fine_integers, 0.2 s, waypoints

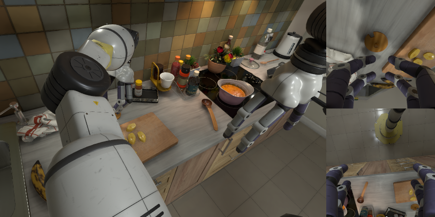R 467 0 1216, 0 0 -100, -36 93 0, 202, tips 29 -117 235, 29 116 235, -29 116 235, -29 -116 235. L 793 527 994, -41 26 -88, -58 -81 3, 37, tips 29 35 234, 29 -28 233, -29 -28 233, -29 28 233. Camera 113 430 1637, 72 -18 -68, -12 -98 13
46701,-35,121592,-5685,30896,-46,20170,2949,-11659,23465,2948,11636,23472,-2948,11636,23472,-2948,-11635,23472,79327,52686,99352,-27842,9124,7336,3718,2948,3519,23370,2948,-2759,23317,-2948,-2760,23316,-2948,2755,23318

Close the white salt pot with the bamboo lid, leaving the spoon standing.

46680,-6,121566,-5687,30890,7,20170,2949,-11659,23465,2948,11634,23473,-2948,11634,23473,-2948,-11634,23473,80499,52717,99258,-27533,9109,7305,3830,2948,3166,23485,2948,-3211,23431,-2948,-3212,23430,-2948,3211,23433
